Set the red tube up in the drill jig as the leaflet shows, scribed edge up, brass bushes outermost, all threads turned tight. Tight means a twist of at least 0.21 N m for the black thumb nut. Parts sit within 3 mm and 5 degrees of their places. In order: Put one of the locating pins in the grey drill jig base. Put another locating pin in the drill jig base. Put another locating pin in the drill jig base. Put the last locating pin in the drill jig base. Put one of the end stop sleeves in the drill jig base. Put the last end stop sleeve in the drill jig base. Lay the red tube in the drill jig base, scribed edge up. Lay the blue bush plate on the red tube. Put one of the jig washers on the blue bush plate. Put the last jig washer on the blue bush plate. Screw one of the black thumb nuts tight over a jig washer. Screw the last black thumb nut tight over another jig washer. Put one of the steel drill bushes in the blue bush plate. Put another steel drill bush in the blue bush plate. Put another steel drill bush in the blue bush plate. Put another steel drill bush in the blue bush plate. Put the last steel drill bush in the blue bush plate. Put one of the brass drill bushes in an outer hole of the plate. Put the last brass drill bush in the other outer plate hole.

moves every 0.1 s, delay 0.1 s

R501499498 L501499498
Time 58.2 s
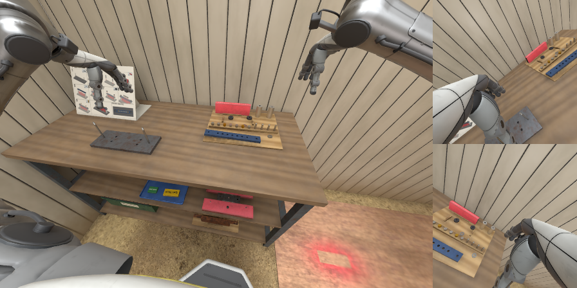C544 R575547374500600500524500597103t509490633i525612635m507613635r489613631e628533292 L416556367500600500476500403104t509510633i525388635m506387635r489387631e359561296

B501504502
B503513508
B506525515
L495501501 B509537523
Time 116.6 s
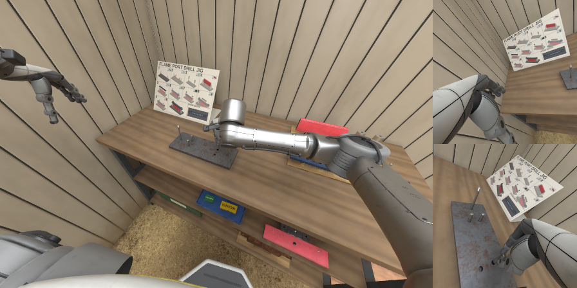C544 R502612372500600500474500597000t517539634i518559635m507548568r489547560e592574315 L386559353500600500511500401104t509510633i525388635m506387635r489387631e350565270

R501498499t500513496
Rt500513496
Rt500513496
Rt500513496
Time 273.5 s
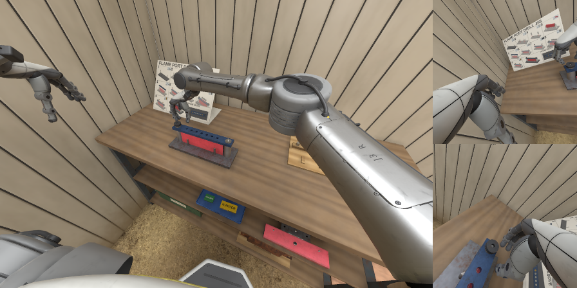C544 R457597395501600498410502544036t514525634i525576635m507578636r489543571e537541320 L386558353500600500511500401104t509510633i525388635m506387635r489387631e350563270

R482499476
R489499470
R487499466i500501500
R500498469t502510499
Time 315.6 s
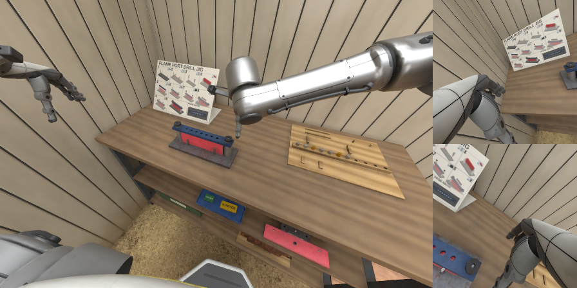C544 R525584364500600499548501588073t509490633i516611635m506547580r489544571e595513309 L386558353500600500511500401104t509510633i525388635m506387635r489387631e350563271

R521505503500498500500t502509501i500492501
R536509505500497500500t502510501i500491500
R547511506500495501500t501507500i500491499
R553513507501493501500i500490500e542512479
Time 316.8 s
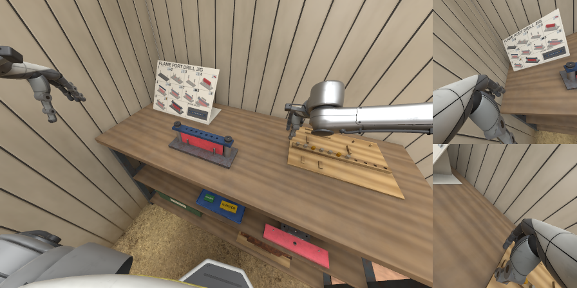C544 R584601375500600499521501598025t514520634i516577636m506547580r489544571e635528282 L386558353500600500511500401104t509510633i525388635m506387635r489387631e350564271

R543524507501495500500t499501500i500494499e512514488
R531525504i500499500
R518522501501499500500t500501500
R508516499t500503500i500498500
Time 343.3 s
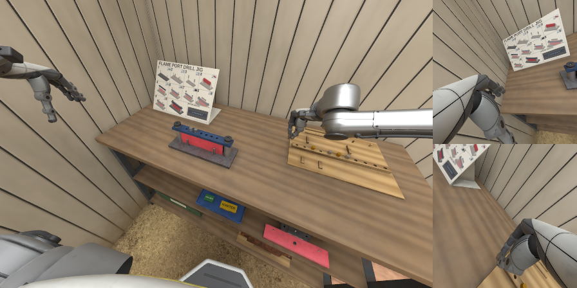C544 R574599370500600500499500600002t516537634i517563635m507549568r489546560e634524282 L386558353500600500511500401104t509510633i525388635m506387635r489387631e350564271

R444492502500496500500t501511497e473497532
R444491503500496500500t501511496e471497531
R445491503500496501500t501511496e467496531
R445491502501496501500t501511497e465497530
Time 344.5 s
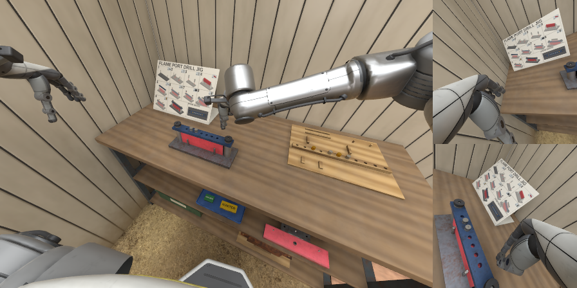C544 R501589374500600500484500599002t516537634i517563635m507549568r489546560e587518314 L386558353500600500511500401104t509510633i525388635m506387635r489387631e350563271

R451498502500499501500t501511497
R465505501500499501500t501511497
R480511500t501511497
R493509499t501511496
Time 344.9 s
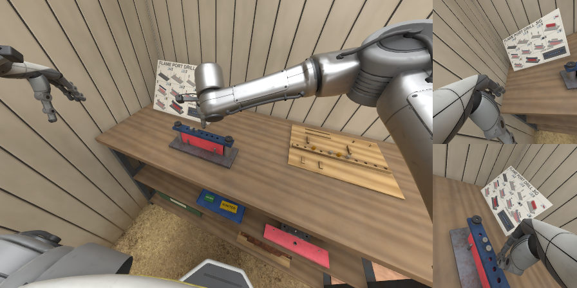C544 R486591375500600499482501598002t516537634i517563635m507549568r489546560e573521318 L386558353500600500511500401104t509510633i525388635m506387635r489387631e351563271

Rt501511496
Rt501511497
R500499498501500500500t500511497
Rt500511497
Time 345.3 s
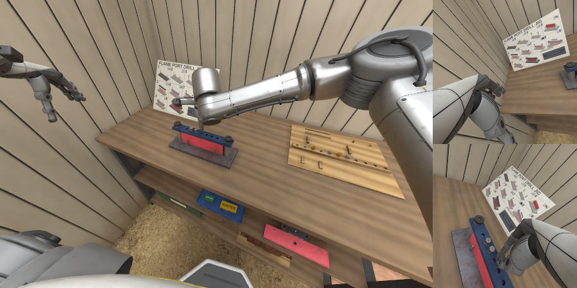C544 R485592375500600500483500598002t516537634i517563635m507549568r489546560e572522319 L386558353500600500511500401104t509510633i525388635m506387635r489387631e350563271

Rt501511497
Rt501511497
Rt501511497
R502498498t500511497
Rt500511497
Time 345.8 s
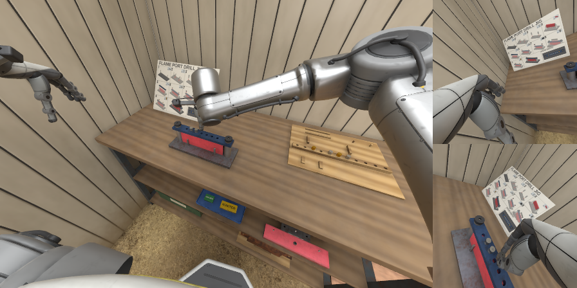C544 R485592375500600500483500598002t516537634i517563635m507549568r489546560e573522319 L386558353500600500511500401104t509510633i525388635m506387635r489387631e350563271

Rt500511496
R502499499t500512496
Rt500511496
Rt500511497
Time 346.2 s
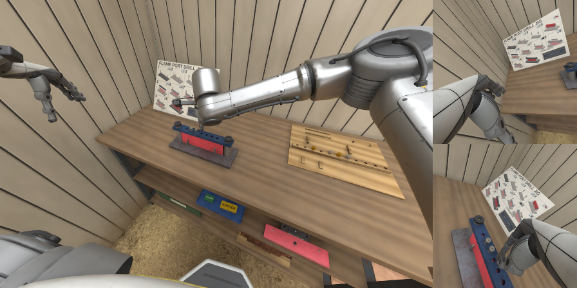C544 R485592375500600500483500598002t516537634i517563635m507549568r489546560e573522318 L386558353500600500511500401104t509510633i525388635m506387635r489387631e350563271

R500500498t500511497
R500502499t500511497
R500504499499500500500t500511497i502490497
R501505499t500511497
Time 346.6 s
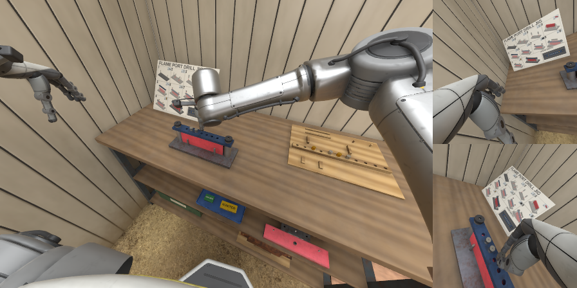C544 R485593375500600499483500598002t516537634i517563635m507549568r489546560e573523319 L386558353500600500511500401104t509510633i525388635m506387635r489387631e350563271

R501505499t500511497
R501505498t500511496
R501504498t500511496
R501503499t500511496i501489496
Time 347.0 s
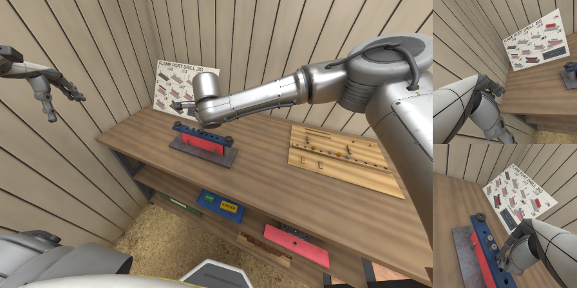C544 R485596375500600499482501598002t516538634i518564636m507549568r489546560e573524319 L386558353500600500511500401104t509510633i525388635m506387635r489387631e350563271

R500502499t500510497e495500501
R500502499t500510497
R501502498500500500500t500511497
R501503498t500511497
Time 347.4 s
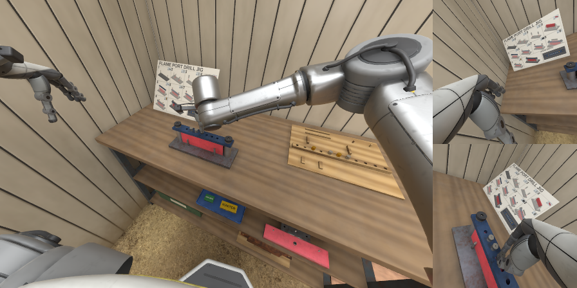C544 R485597375500600499482501598002t516537634i517563635m507549568r489546560e572525319 L386558353500600500511500401104t509510633i525388635m506387635r489387631e350563271

R501504499t500511497
R501504499t500511497
R501503499t500511497
Rt500511497
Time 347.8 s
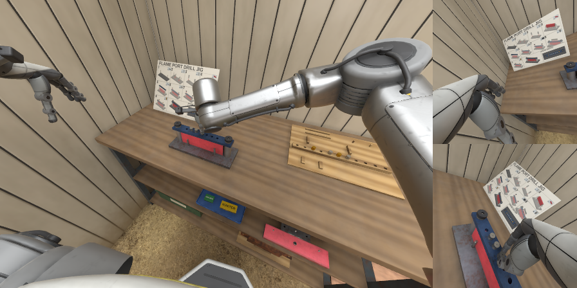C544 R485599375500600499482501598002t516537634i517563635m507549568r489546560e572526320 L386558353500600500511500401104t509510633i525388635m506387635r489387631e350563271

Rt500511497
Rt500511497
Rt500511497
Rt500506498i501495498
R501499498500501500500t500500499i500500501
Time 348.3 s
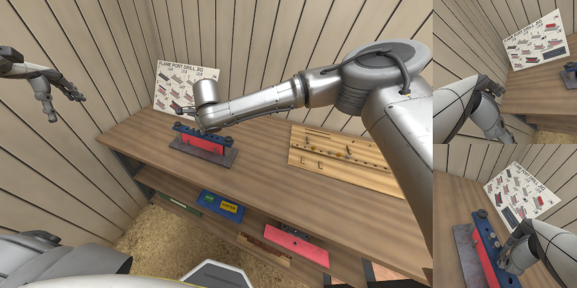C544 R485599375500600499482501598002t516537634i517563635m507549568r489546560e572526320 L386558353500600500511500401104t509510633i525388635m506387635r489387631e350563271

Rt500499500i500501500
hold
Rt500499500i500501499
Ri500501500
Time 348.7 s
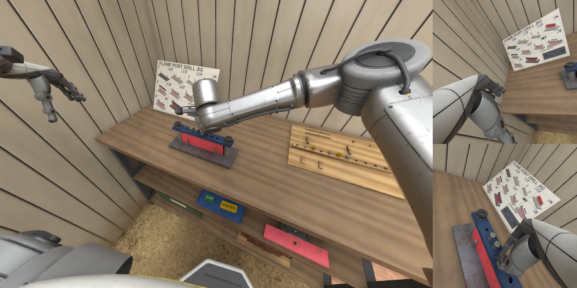C544 R485599375500600499483501599005t516535634i517565635m507549568r489546560e572526320 L386558353500600500511500401104t509510633i525388635m506387635r489387631e350563271

R501498499t499495500i499505500m500500501r500500501
R501496499t499492500i499511500m500500502r500498505
R501493499m500498507r500499506
R500488499i500505500m500499505r500499506
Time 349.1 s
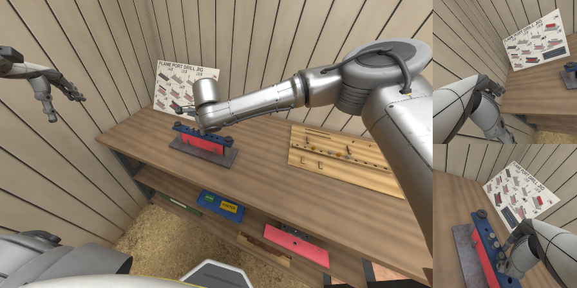C544 R485598375500600499483501599017t515528634i516574635m507548571r489545564e572525319 L386558353500600500511500401104t509510633i525388635m506387635r489387631e350563271

R504483498m500499507r500499506
R510479498500501500500m500500506
R522480497m500500506r500499503
R538486496500501500500m500500502e530488490
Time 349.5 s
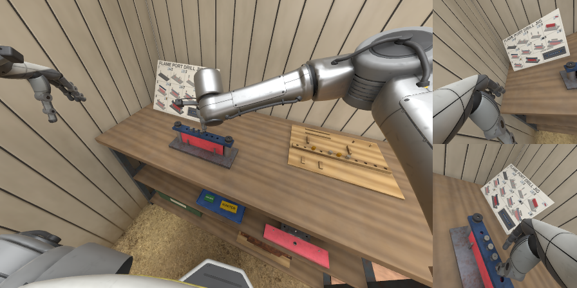C544 R490591375500600499484501599018t515527634i517575635m507547579r489543570e577521318 L386558353500600500511500401104t509510633i525388635m506387635r489387631e351563271

R550494495500502500500m500500501r500500501e540491487
R556501494
R557505494499502500500
R556507494499503500500
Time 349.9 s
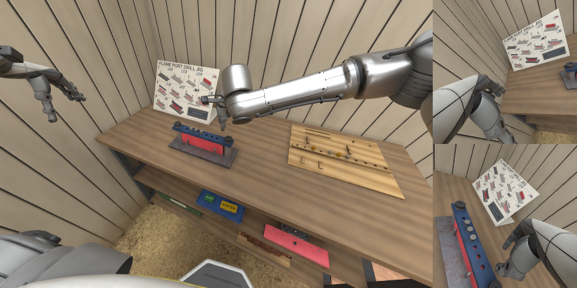C544 R511590373500600499487501599018t515527634i517575635m507547580r489543571e596519311 L386558353500600500511500401104t509510633i525388635m506387635r489387631e350563271

R555507495500503499500e540503481
R556508494500503499500e538502479
R556508494500503500500e537504477
R556508494499503500500
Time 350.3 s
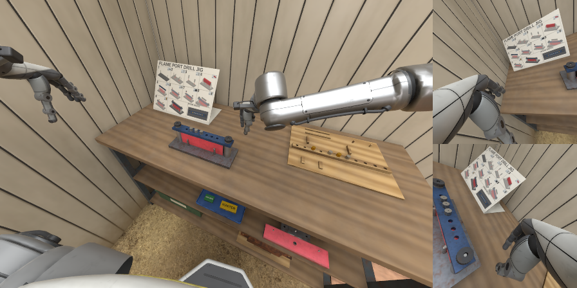C544 R535594371500600500491500600018t515527634i517575635m507547580r489543571e614521301 L386558353500600500511500401104t509510633i525388635m506387635r489387631e350564271

R556507495499503500500
R556507494500504500500
R556507494500504500500e529504472
R556507494500503499500e527503471
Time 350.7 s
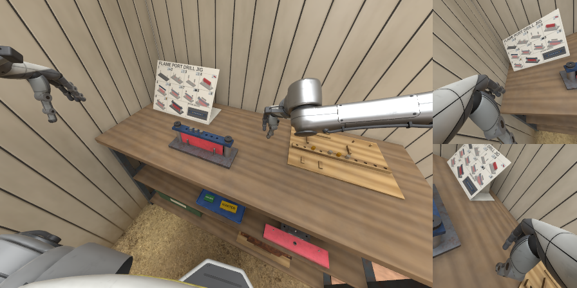C544 R559597369499600499496501600018t515527634i517575635m507547580r489543571e628524289 L386558353500600500511500401104t509510633i525388635m506387635r489387631e350564271

R556507494500503499500e525504471
R556508494500503500500e523505471
R556508495500503500500e521504471
R556508495500503500500e518504472
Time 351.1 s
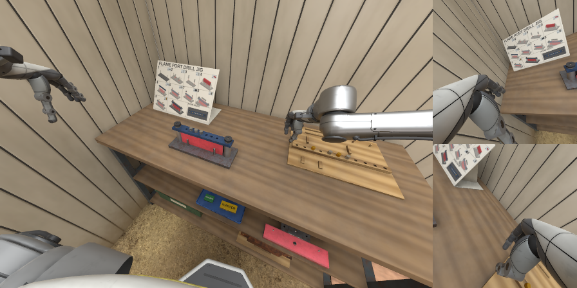C544 R582601367500600499500501600018t515527634i517575635m507547580r489543571e638525276 L386558353500600500511500401104t509510633i525388635m506387635r489387631e350564271

R556507494500503500500e516504473
R556507494500503500500e514504475
R556507494501503500500e511503478
R556508494501503499500
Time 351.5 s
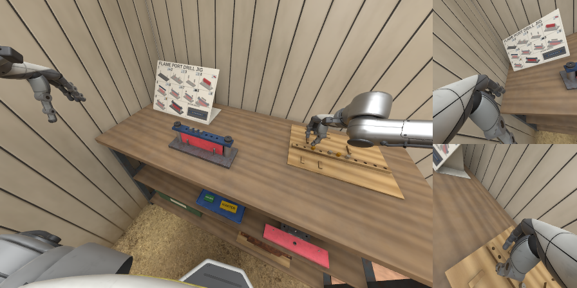C544 R606604365500600500505500600018t515527634i517575635m507547580r489543571e645527264 L386558353500600500511500401104t509510633i525388635m506387635r489387631e350564271

R553509495500502499500
R549511495500501500500
R539514496500501500500
R524517497
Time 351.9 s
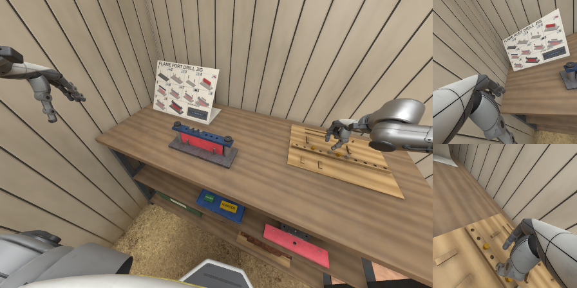C544 R626609364500600499507501600018t515527634i517575635m507547580r489543571e648529258 L386558353500600500511500401104t509510633i525388635m506387635r489387631e350564271

R512513498
R504506498
hold
R500499499
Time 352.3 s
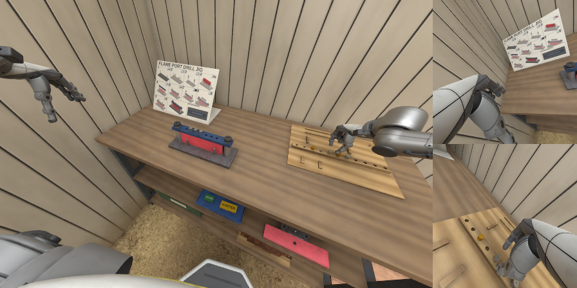C544 R629613363500600499507501600018t515527634i517575635m507547580r489543571e648530257 L386558353500600500511500401104t509510633i525388635m506387635r489387631e350564271

hold
R500503499t501503500i500498500
R499508499t501504500i500496500
R499511500501500500500t501504500
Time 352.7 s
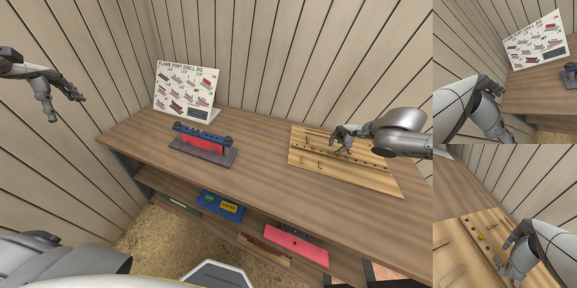C544 R629615364500600499507501600015t515529634i517574635m507547580r489543571e648532258 L386558353500600500511500401104t509510633i525388635m506387635r489387631e350564271

R500511500t501504500i500496500
R500509500i500496500
R500506499t501503500i500496500e499502504
R500503499t501503500i500496500e498499505
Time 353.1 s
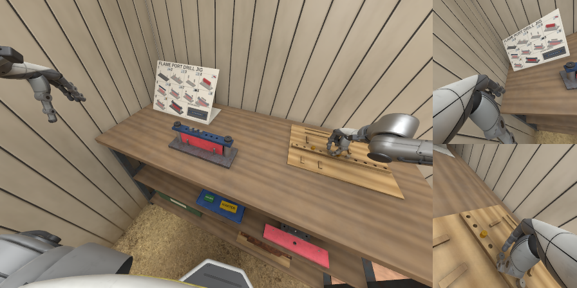C544 R629619364500600500507500600008t516533634i517569635m507547580r489543571e648534259 L386558353500600500511500401104t509510633i525388635m506387635r489387631e350564271

Rt500503500i500496500e499500503
Rt500503500i500495500
Rt500503500i500495500
Rt500499500i500499500
